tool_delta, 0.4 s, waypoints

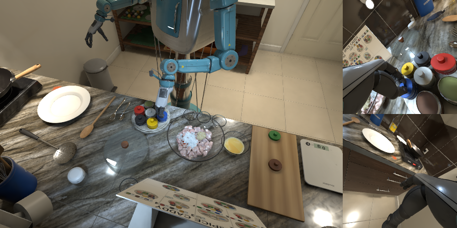R -483 693 1168, 0 100 0, -79 0 -62, 96, tips 15 -12 123, 21 106 124, 4 106 125. L -51 725 597, 0 100 0, 20 0 98, 6, tips 15 -35 125, 24 -55 125, 7 -57 126. Base. Camera 796, -1 78 63, 100 1 0

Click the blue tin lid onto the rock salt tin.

R500500500 L499500500501500500494t501482494i498507497m499510496 B500500500
